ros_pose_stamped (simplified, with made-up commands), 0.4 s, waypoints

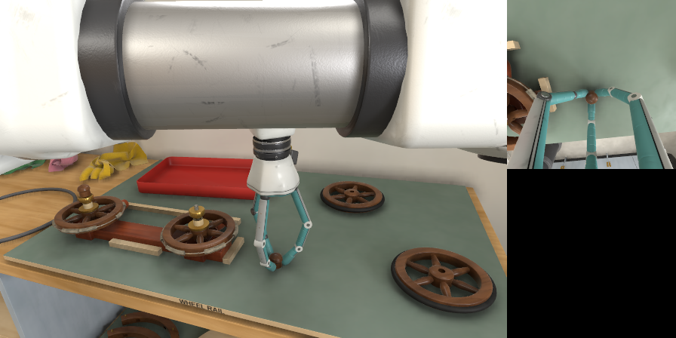R 411 -332 27, 0 0 -100, -60 -80 0, 16, tips 0 -14 198, 12 7 199, -13 7 199. Base. Camera -73 -492 415, 86 34 -38, 35 -94 -6
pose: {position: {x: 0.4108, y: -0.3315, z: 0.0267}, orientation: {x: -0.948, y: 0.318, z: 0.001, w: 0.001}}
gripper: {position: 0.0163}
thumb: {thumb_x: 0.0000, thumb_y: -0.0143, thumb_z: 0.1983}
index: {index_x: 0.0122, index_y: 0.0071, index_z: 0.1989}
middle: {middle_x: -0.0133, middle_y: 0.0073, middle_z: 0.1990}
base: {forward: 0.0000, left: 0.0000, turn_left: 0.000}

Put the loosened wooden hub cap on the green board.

pose: {position: {x: 0.4108, y: -0.3317, z: 0.0265}, orientation: {x: -0.947, y: 0.321, z: 0.001, w: 0.001}}
gripper: {position: 0.0284}
thumb: {thumb_x: 0.0000, thumb_y: -0.0221, thumb_z: 0.1985}
index: {index_x: 0.0190, index_y: 0.0109, index_z: 0.1991}
middle: {middle_x: -0.0198, middle_y: 0.0114, middle_z: 0.1992}
base: {forward: 0.0000, left: 0.0001, turn_left: 0.000}
